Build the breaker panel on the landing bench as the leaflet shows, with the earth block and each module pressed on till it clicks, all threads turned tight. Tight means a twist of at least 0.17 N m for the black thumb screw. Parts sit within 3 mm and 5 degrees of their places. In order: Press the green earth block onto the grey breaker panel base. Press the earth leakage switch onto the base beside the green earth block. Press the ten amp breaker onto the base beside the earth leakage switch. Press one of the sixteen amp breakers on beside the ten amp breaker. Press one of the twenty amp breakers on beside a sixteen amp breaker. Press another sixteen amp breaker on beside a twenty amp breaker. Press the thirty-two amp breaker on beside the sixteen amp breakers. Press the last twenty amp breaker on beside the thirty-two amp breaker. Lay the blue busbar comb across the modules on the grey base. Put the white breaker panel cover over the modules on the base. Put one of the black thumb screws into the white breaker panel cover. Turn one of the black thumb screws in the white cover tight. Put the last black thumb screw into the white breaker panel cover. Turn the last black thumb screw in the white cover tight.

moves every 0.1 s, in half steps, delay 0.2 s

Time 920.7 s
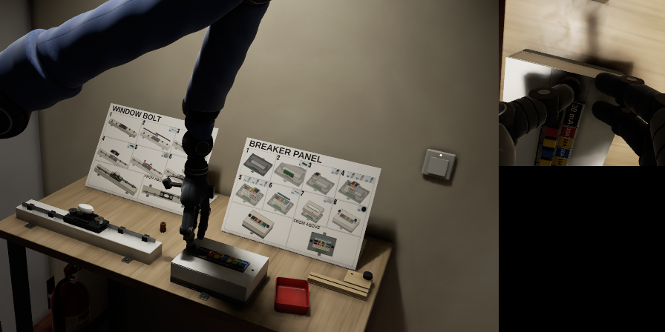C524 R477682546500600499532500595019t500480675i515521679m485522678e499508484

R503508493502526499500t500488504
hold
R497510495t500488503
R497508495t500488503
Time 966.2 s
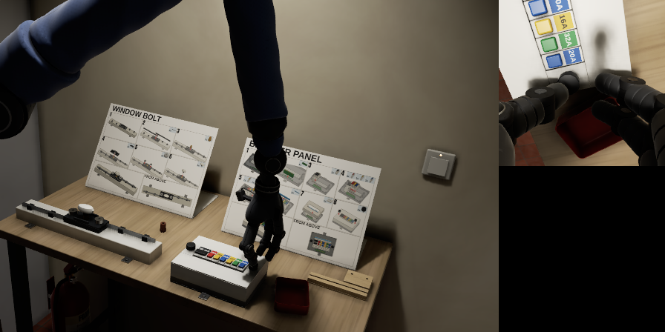C524 R521680527501600500565500576023t500476678i515522678m485521678e488493491

R485498506500408500500t500498500
R482498502501404497500e496496544
R480498499501402497500e495494547
R481496496500400500500
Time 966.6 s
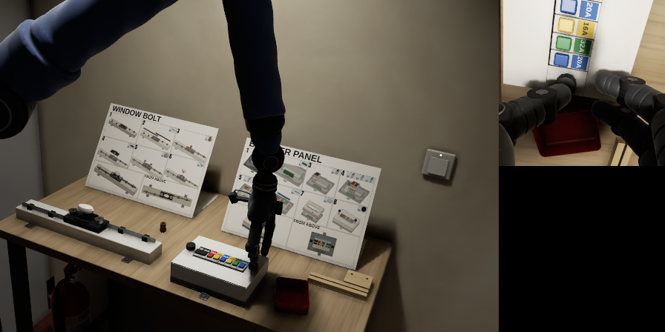C524 R519680529500600500520500598022t500478676i515522678m485521678e487491495

R482498495500400500500
R484500491500402500500
R485498488499404498500
R488496486501406497500e496500537
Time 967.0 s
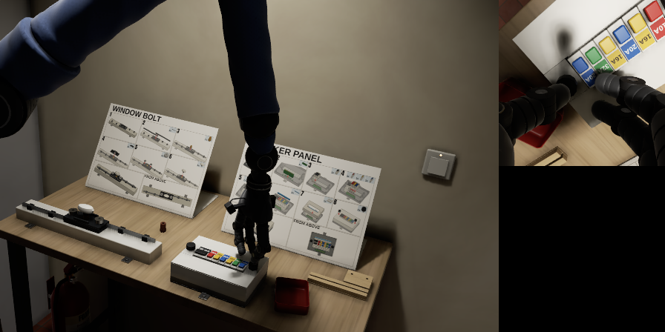C524 R515680529500600500448500585022t500477677i515522678m485521678e485488504

R490498485502406499500e497502536
R493498483500406500500
R495498482499406498500
R498498482499406498500
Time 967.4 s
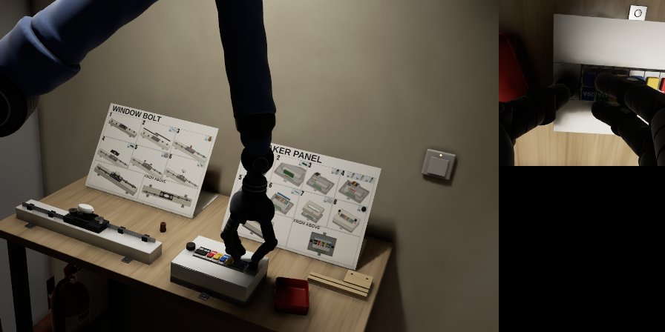C524 R513680526500600500405500530022t500477677i515522678m485521678e483487511

R499498481500404500500
R503496483500406500500e502510532
R506496484502406499500e502510535
R510498486501406497500
